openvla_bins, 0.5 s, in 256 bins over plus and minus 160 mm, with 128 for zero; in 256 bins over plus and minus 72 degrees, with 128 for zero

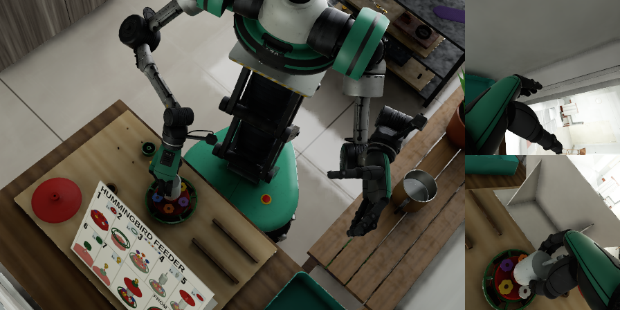R -177 78 1573, -8 45 89, -32 83 -45, 49, tips 15 14 124, 24 78 125, 6 78 125, -10 43 56, -22 41 51. L 217 91 1048, -86 34 -38, -39 -92 6, 96, tips 15 12 123, 21 -106 124, 4 -106 125, -13 -107 122, -28 -104 102. Base. Camera 1628, 10 -44 -89

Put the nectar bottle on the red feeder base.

128 127 129 119 169 212 90 128 128 128 128 128 128 128 128 128 128 128 128 128 128 128 128 128 128 128 128 128 255 128 128 128 128 128 128 128 128 128 128 128 128 128 128 128 128 128 128
